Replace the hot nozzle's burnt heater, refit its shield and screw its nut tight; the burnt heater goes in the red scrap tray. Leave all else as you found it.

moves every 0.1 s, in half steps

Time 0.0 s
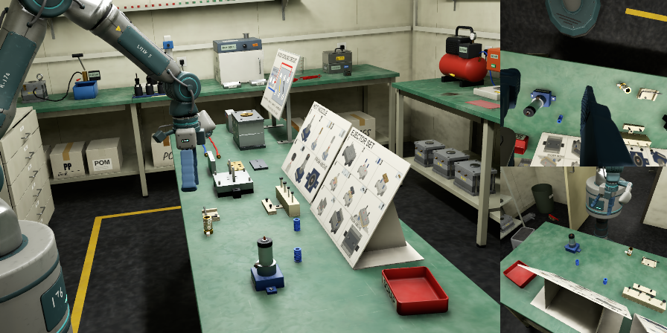C518 R455620583500600500496500600090e391496544

R499498498
B505499500
B517498500
B533496500
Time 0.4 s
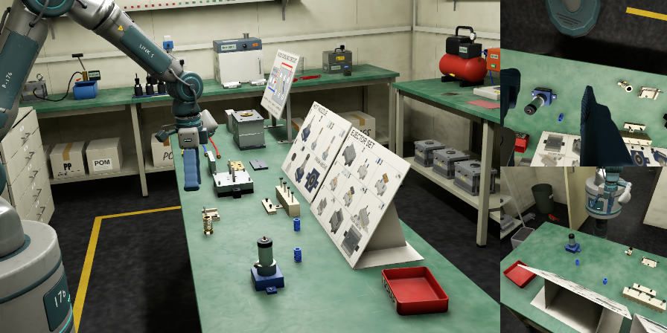C518 R458620583501600500496500600090e394496544

B546494500
B553493500
B552493500
B544494500
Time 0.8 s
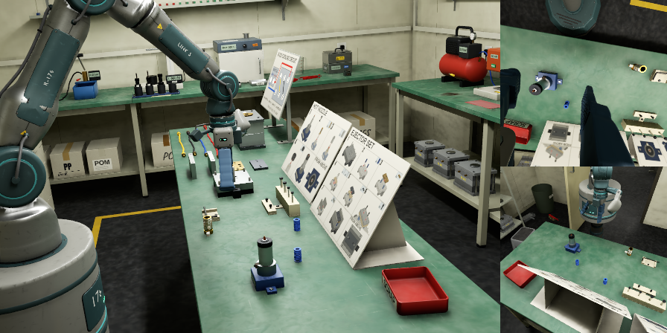C518 R480621581500600500496500600090e414496542

B530496500
hold
hold
hold
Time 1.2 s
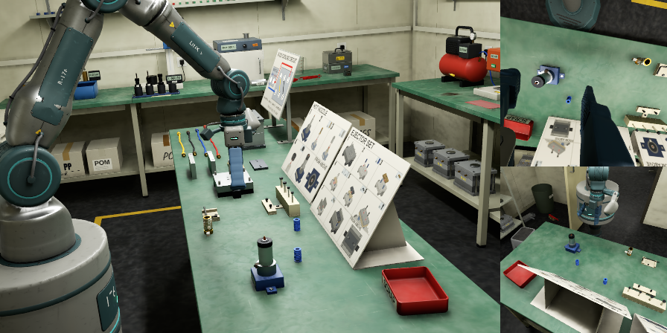C518 R484620580500600500496500600090e421495541

hold
R505500497
hold
hold
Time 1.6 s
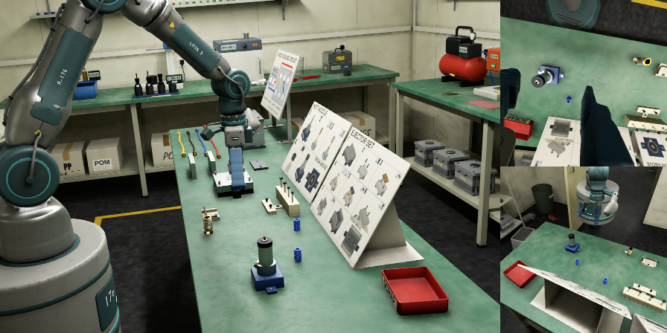C518 R485621580500600500496500600090e421496541

R499498496500504500462
R503500488500522500500
R510502478500546500500
R515502465500574500500
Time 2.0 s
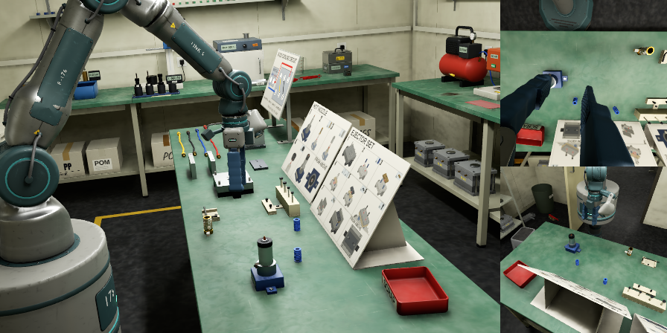C518 R486621578500600500518500598052e422496540

R521504458500594500500
R522506452500604498500
R524506452499606498500
R522506452498606500500
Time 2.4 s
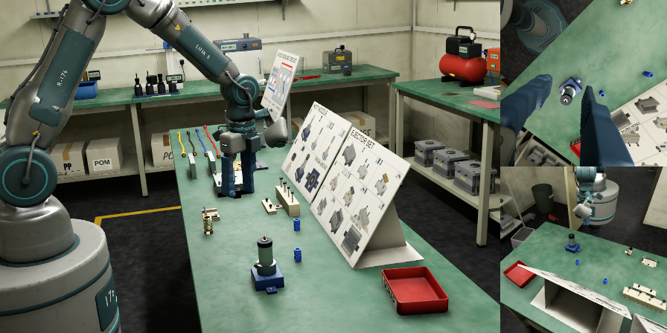C518 R491623568500600500579500562052e425496537

R524506452498606500500
R524506452500606500500
R525506450499606498500
R526514447498606500500
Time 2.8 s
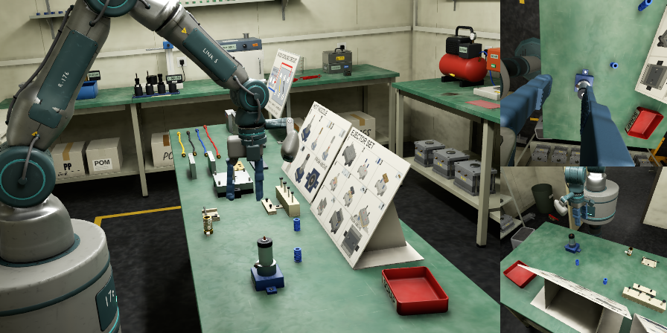C518 R496625559500600500600500492052e428497534

R527522443498602500500
R529532443500582500500
R528538447500558498500
R520538460499532498500
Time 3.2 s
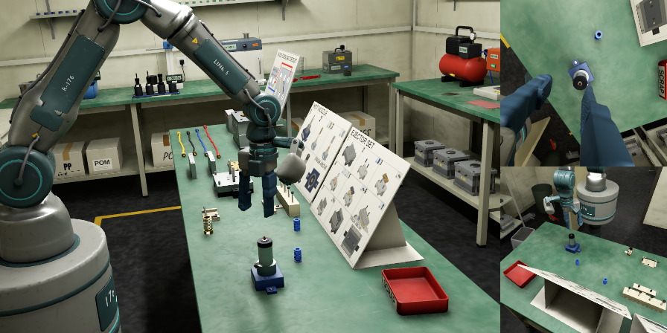C518 R502632548500600501582501442052e435501530

R511532472498514500500
R504524484
R500516494
hold
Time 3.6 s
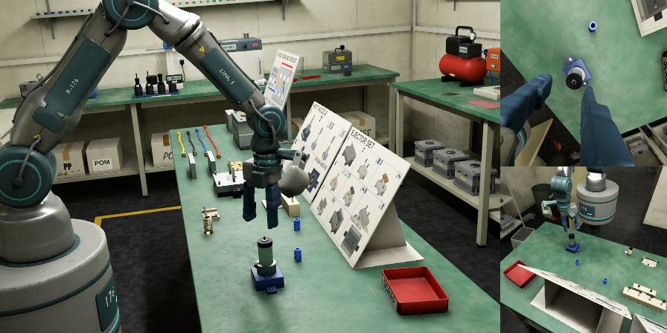C518 R504637545500600500580500440052e439504529

R498500500
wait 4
R496496499
hold
hold
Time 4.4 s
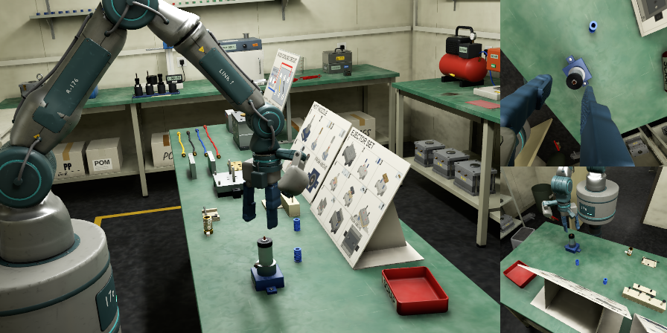C518 R503637545500600500580500440052e439504529

hold
R499508498
R499522498
R497538497
R496546499500500500494
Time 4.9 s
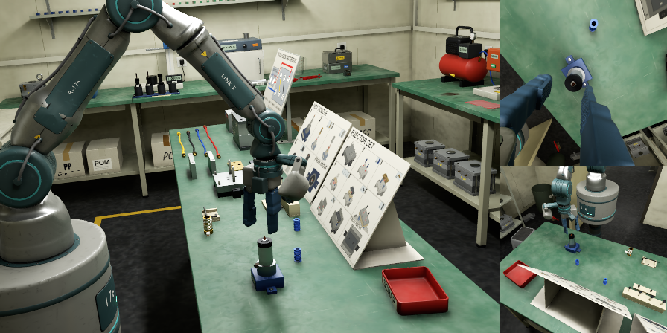C518 R503641545500600500580500440052e441506530

R496546499
R498538501
R496526501
R493514502
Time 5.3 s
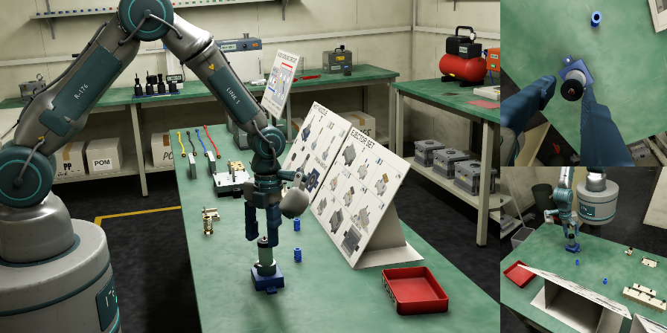C518 R503650545500600500580500440046e446510531

hold
R496500501
R498498500
R498498500502500499474
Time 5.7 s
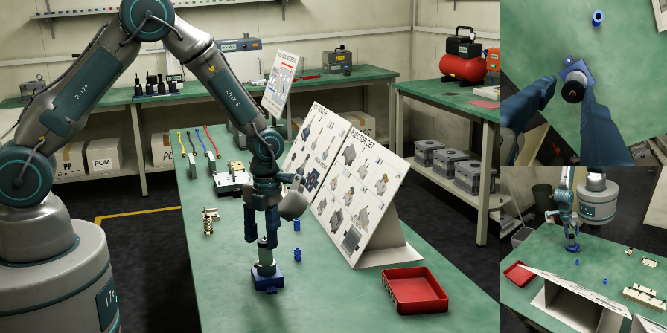C518 R503651546500600500580500440046e446510531

hold
R498498500500500500500
hold
hold
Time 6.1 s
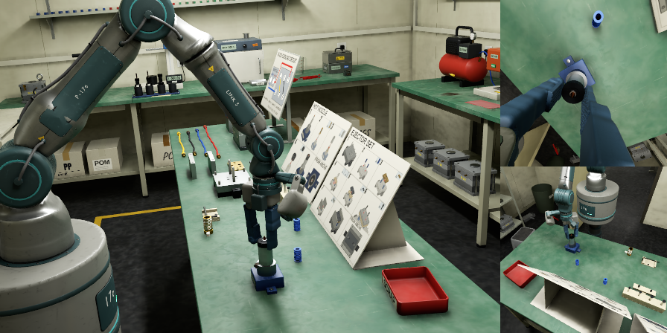C518 R503651546500600500580500440034e446510531

hold
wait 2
R501498502500470500500
R502498507500438500500
R503498513502404500500
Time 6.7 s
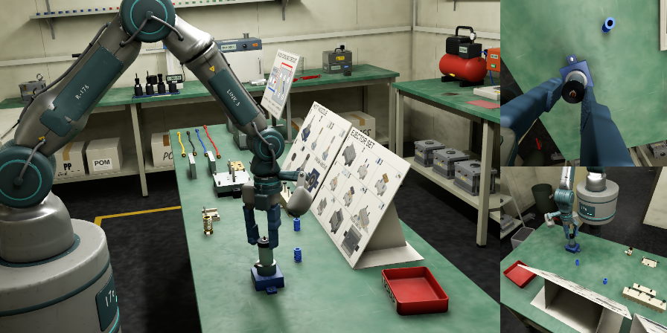C518 R503650547500600499593499464034e446511532

R500498516502386500500
R498498518502376500500
R494498517501374502500
R488498516501374502500
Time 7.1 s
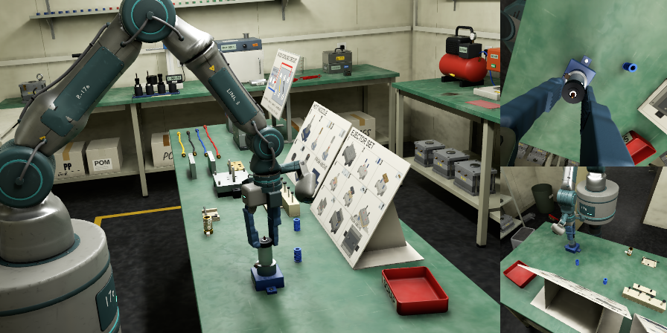C518 R503650550501600500588499548034e446511534

R484498515501374502500
R481498510501374502500
R480498507501374502500
R477498502500374502500
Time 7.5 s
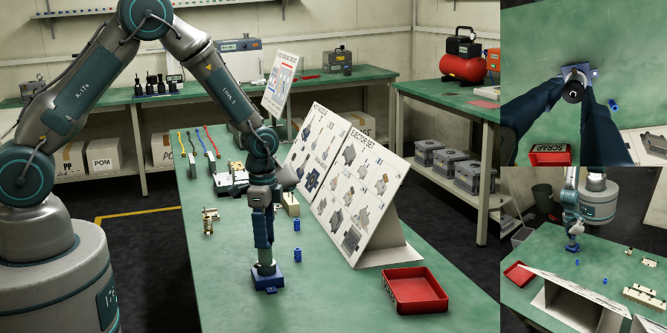C518 R500650553501600500518499598034e444510535

R476498498500374502500
R477498494500374502500
R478500488500374502500
R479500485498374501500
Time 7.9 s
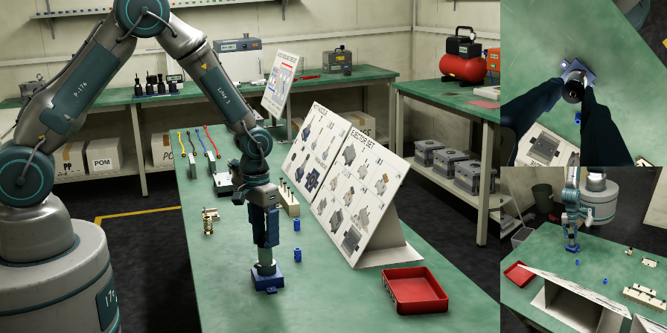C518 R497650552501600501435500576034e443508535

R482500481498374501500
R487500478498374501500
R491500477498374501500
R496500476498374500500
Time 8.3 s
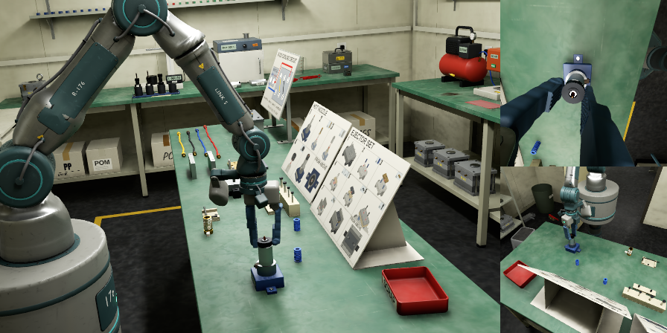C518 R495650549500600501400500497034e442507533

R499500477498374500500
R505500479498374500500
R507500479498378500500
R510500484498394500500
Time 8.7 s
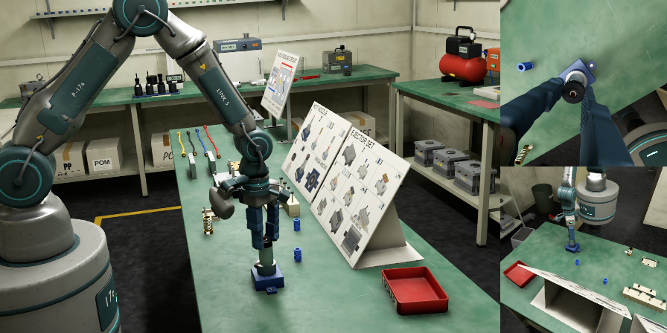C518 R496650545500600501438500422034e443508531

R509500488500416498510
R504500493500452498500
R501500494
R499500496498498500500
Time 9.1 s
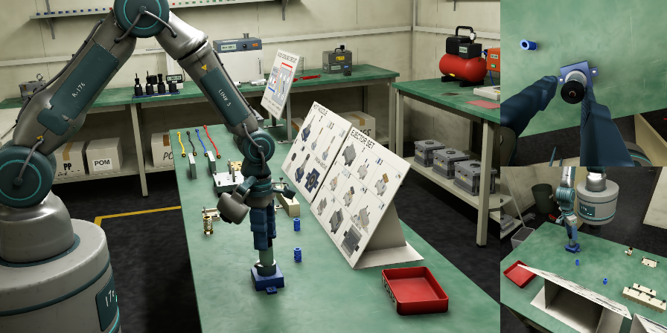C518 R497651544500600501463500407044e444508530

hold
hold
R496498499500506498500
R492498498500530498500
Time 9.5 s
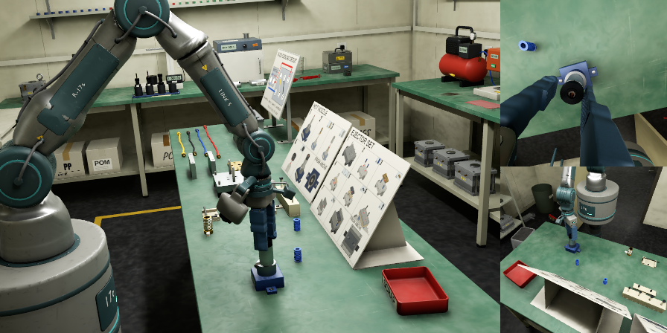C518 R497651544500600500461500408044e444508531

R486498499500560500500
R484498506500592500500
R485498513500614500500
R487498517500624500500
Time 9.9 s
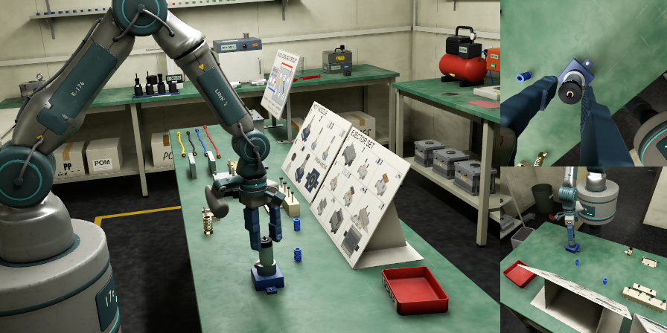C518 R495651546500600500412500452044e442507531

R491498520500626500500
R495498521500628500500
R501496521500628500500
R505496520500626500500
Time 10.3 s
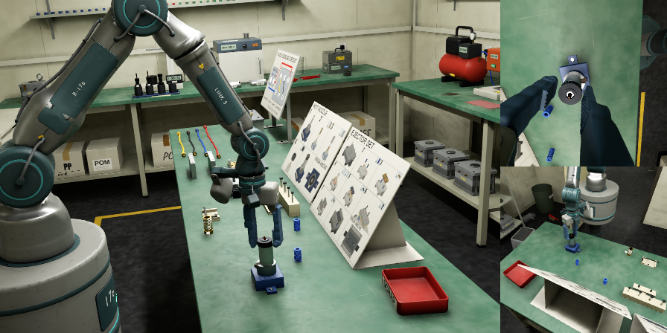C518 R494651550500600500408500539044e442508534

R510498517500626500500
R515498514500626498500
R518498511500626498500
R519496507500626498500
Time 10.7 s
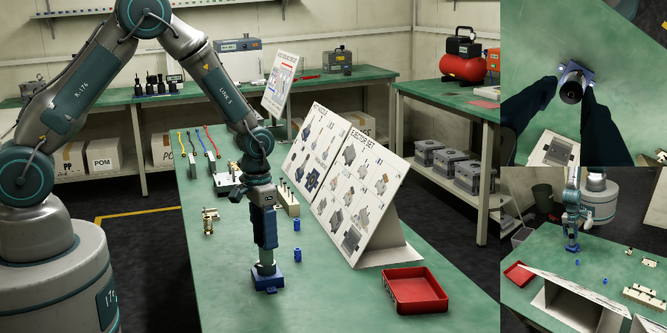C518 R498651553500600500471500596044e443509535

R518498500500628500500
R520498495500628500500
R521498491500626498500
R517496488500626498500
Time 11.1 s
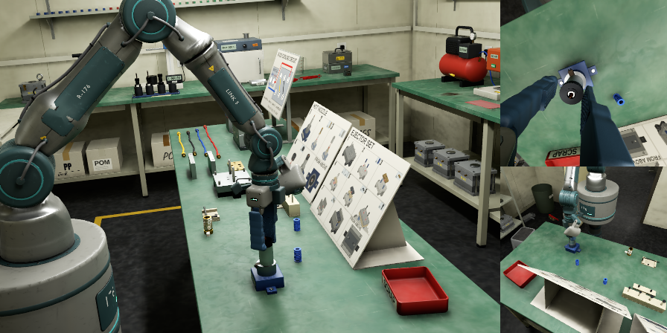C518 R502651553500600500556500583044e445511535

R515496483499626498500
R509498480498626500500
R505498479500626500500
R501498478500626500500
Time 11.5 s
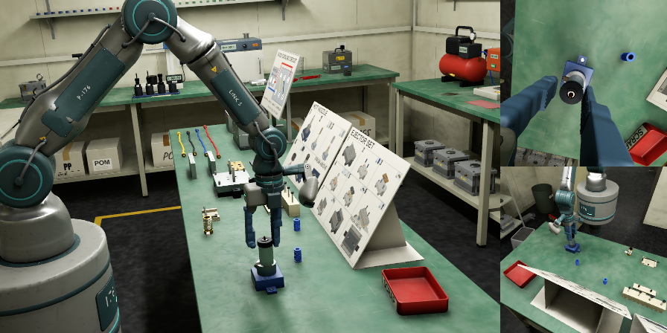C518 R504651549500600501600500508044e447511533

R498496477500624500500
R492496482498606500500
R489498487498584500476
R489498493498548500500
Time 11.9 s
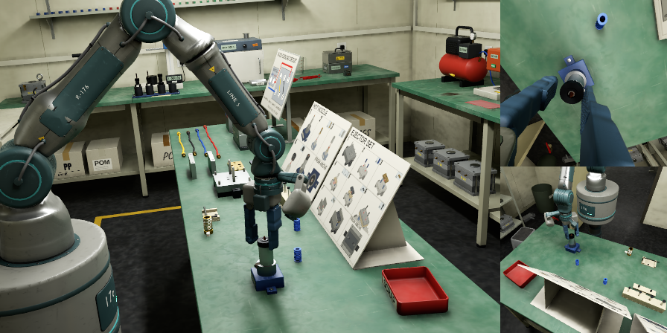C518 R503651546500600500582500443044e446511531

hold
R498496500500502500500
hold
hold
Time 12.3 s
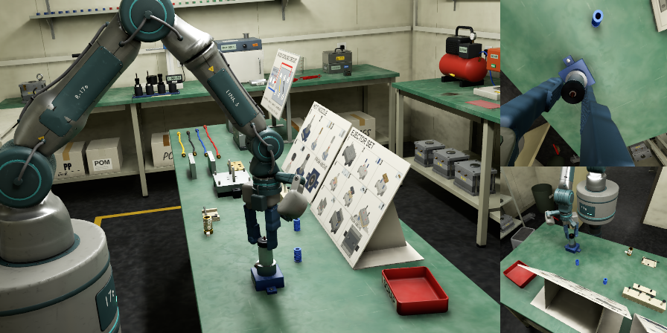C518 R503651546500600500580500440035e446510531

R500498500502494500500
R501498502502470500500
R504498507502440500500
R503498513502408500500
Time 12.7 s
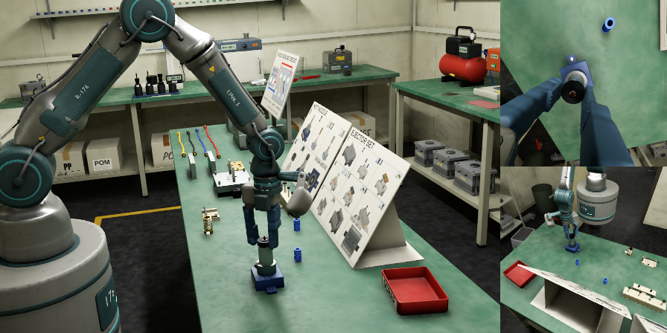C518 R503651547500600500593500464035e446511532

R502498517502386500500
R498496518502376500500
R493496519502374500500
R487496517501374502500
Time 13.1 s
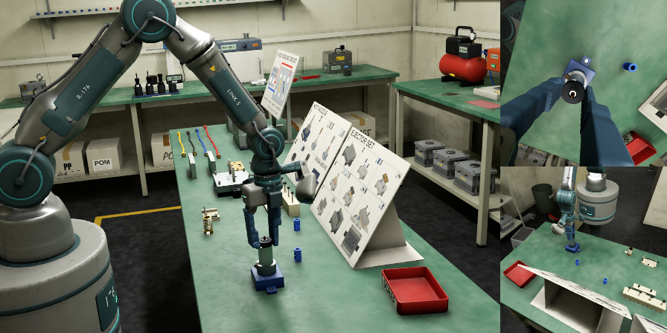C518 R503651550501600500588499548035e446511533

R484496515500372502500
R481496512500374502500
R478496507500374502500
R477496502500374502500
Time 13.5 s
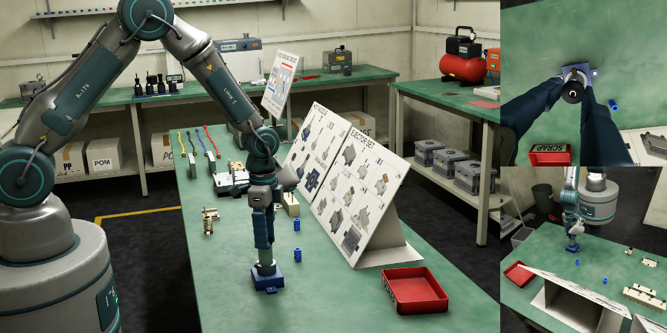C518 R500650553501600500518500598035e444510535

R476496498500374502500
R475496492500374502500
R476496488500374502500
R480496483500374502500
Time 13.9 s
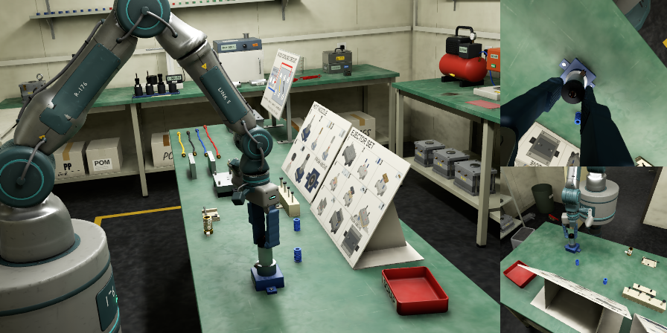C518 R497650552501600501435500576035e443508535

R482496481500374502500
R487496478498374501500
R492496475498374501500
R496496474498374501500
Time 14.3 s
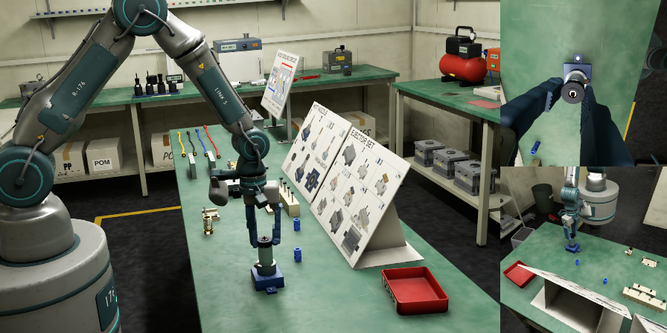C518 R495650549500600501400500497035e442507533

R500496475498374500500
R506496477498376500500
R509496480498378500500
R510496484498394500500
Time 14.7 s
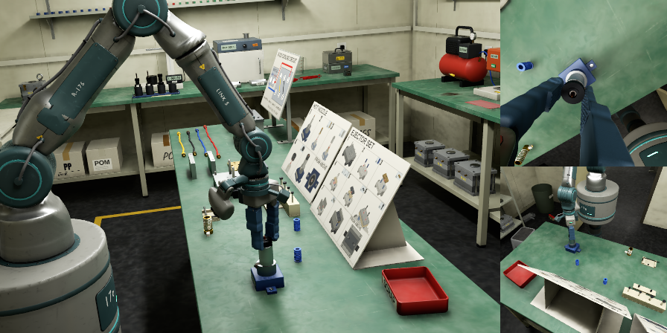C518 R496650545500600501438501422035e443507531

R509496488498416500500
R506496491500452500500
hold
hold
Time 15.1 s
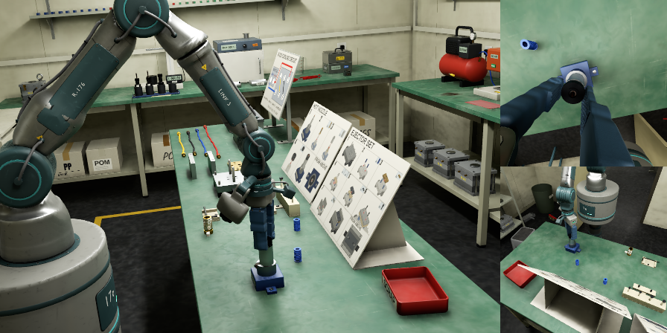C518 R497650545500600501464500407035e444508530

hold
R499496496499502498510
R499496496499502498509
R499496496500502500500
hold
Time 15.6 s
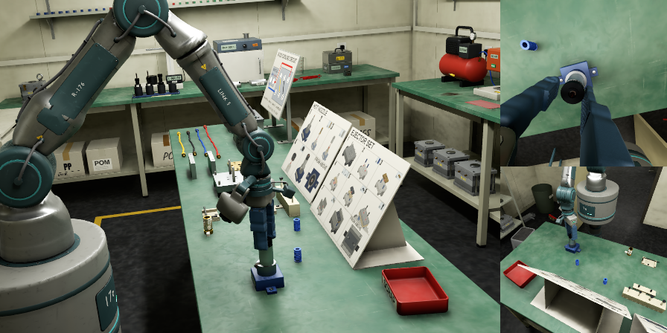C518 R497650544500600500463500407044e443508530

hold
hold
R496498499500516500500
R490498498500544500500
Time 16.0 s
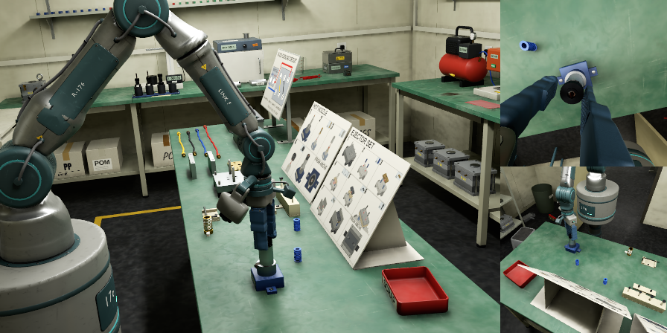C518 R497650544500600500460500408044e443508530

R485498502500576500500
R484498508498604500500
R485498517498620500500
R489498520500626500500
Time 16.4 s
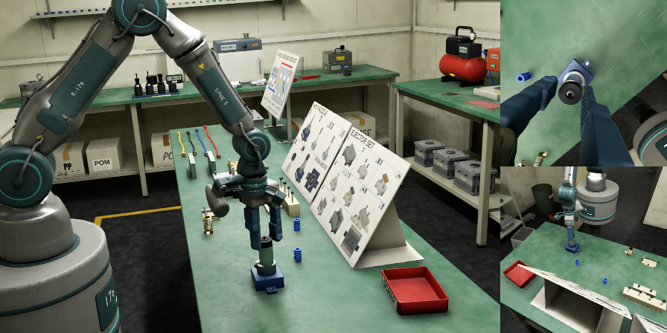C518 R495650546500600500412500452044e442507532

R493498521500628500500
R499496520500628500500
R503496521500626500500
R508498518500626498500
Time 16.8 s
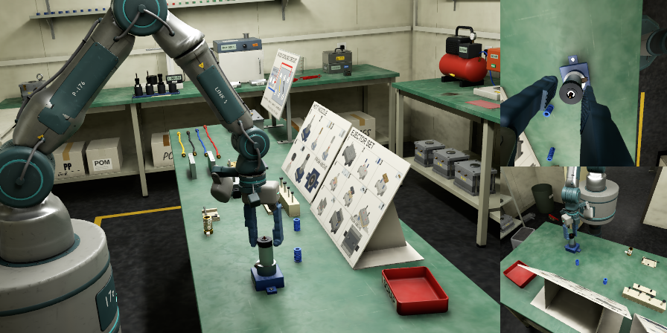C518 R495650550500600500408500538044e442507534

R513498515500626498500
R516498512500626500500
R518496509500626500500
R519498505500628498500
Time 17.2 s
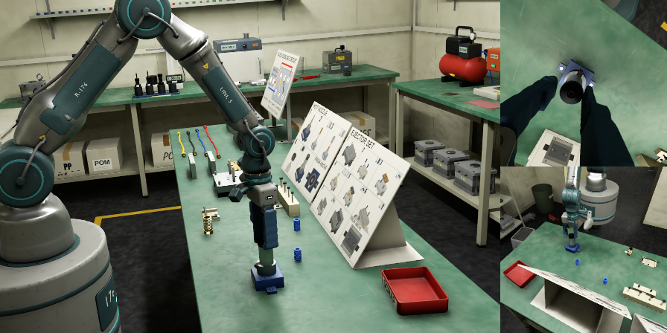C518 R498650553499600500471500596044e443509535

R521498499500628498500
R520498493500626498500
R519498488500626500500
R516496485500626500500
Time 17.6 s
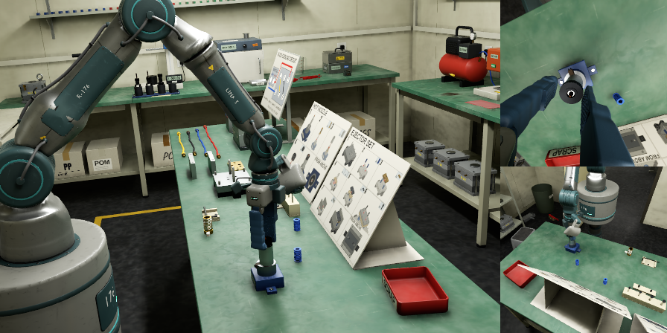C518 R502650553500600500557500583044e445511535

R513496481500626500500
R508496477499626498500
R504498476498626500500
R498498477498626500500
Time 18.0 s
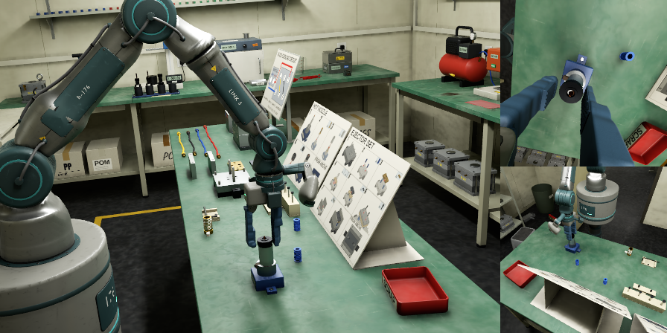C518 R504650549500600500600500508044e446511533

R495498480500616500500
R489496485500598500500
R488496491498566500476
R493498496498532500500
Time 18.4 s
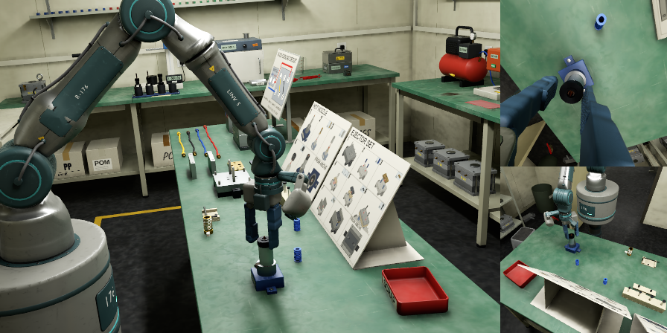C518 R503650546500600500582500443044e446510531

hold
R498498500
hold
hold
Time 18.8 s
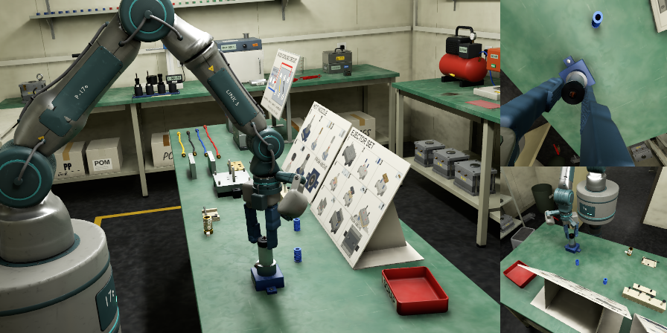C518 R503650546500600500580500440034e446510531

R502496499500482500500
R503496503500454500500
R504496507500422498500
R503496513502394500500
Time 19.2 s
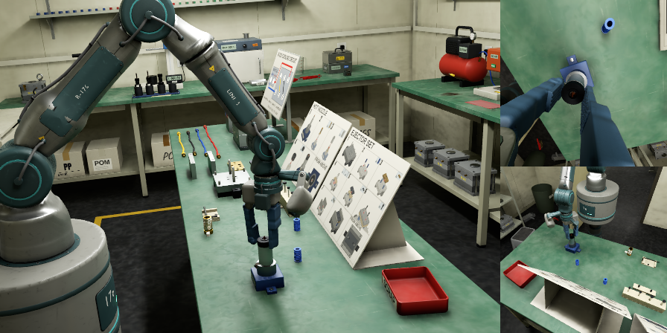C518 R503650547500600500593500464034e446511532

R500496516502378500500
R498496516502372500500
R492496515502372500500
R488496514502374500500
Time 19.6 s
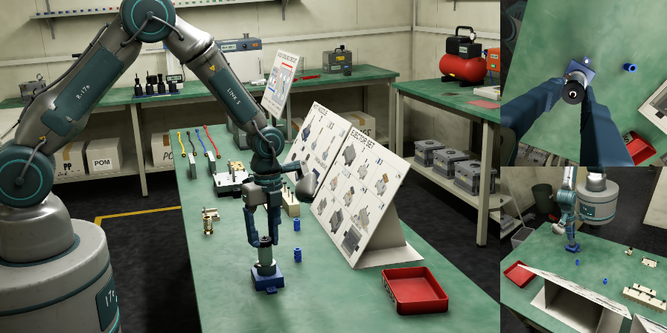C518 R503650551500600500588500548034e446511534

R485496511502374500500
R484496508502374500500
R481496503501372502500
R480496499501374502500
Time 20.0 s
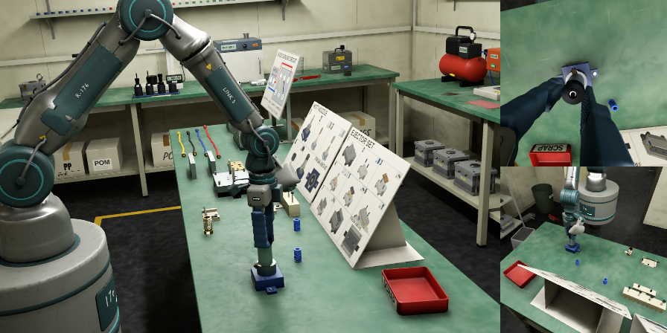C518 R500650553501600500518500598034e444510535

R479496495501374502500
R480496491500374502500
R483496487500372502500
R483496484500374502500
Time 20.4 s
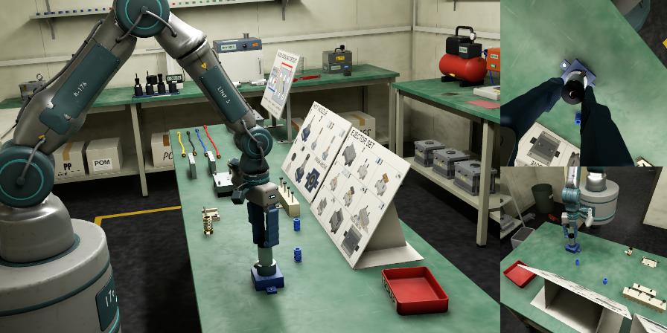C518 R497650552501600500435500576034e442508534

R488496481500374502500
R491496479500374502500
R495496478500374502500
R499496477500374502500
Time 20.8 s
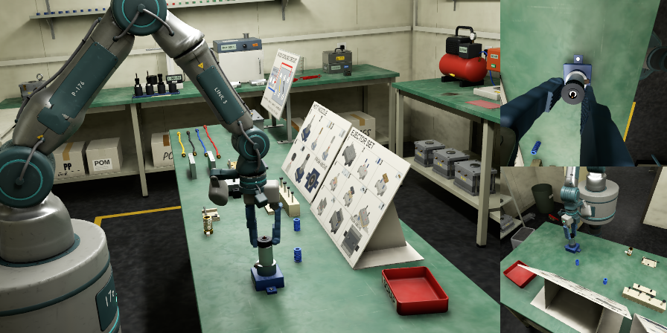C518 R495650549501600501400501497034e442507533

R503496478500374502500
R507496479498374500500
R511496482498386500500
R510496486498404500500
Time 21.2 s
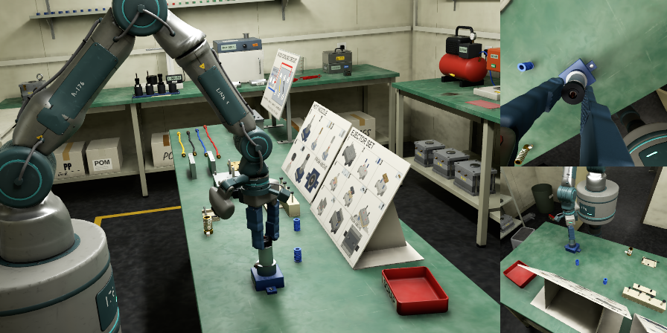C518 R496650545500600501437501422034e443507531

R507496489498434500510
R504496493498468500500
hold
R499496498
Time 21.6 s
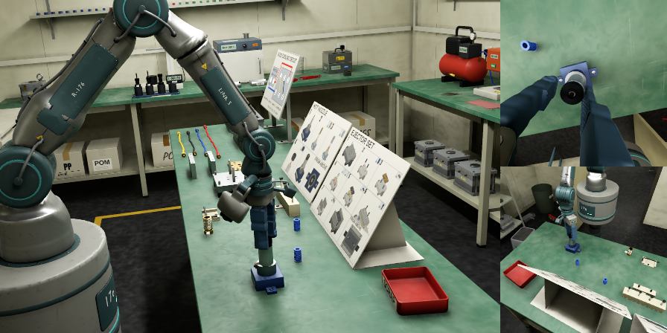C518 R498650544500600500464500407044e443508530

R496494501500518500500
R489490501500544500500
R485490502498578500500
R484494508498604501500
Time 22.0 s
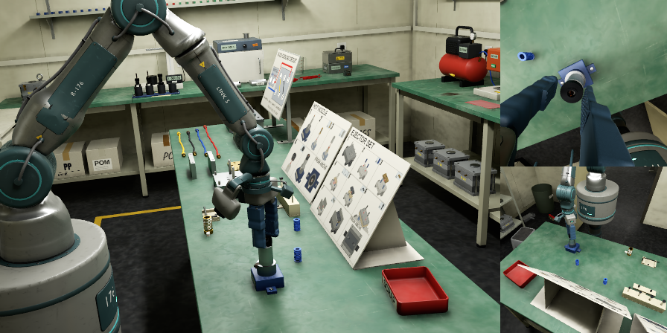C518 R496649544500600500439500421044e442507530

R486496515498620501500
R489498518500626502500
R493498519500628502500
R497498520501628502500
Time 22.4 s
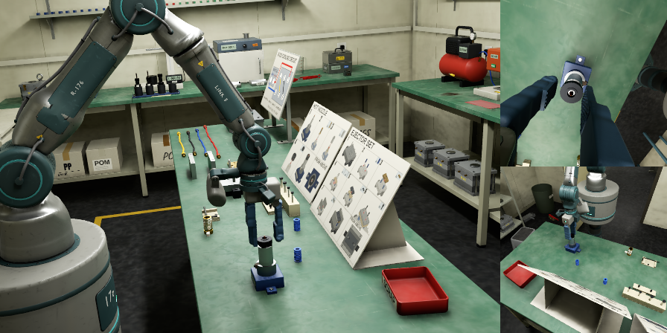C518 R494649548498600500400498495044e441507532

R503498521501626502500
R507498520501626502500
R510498517501626502500
R516496512502626500500
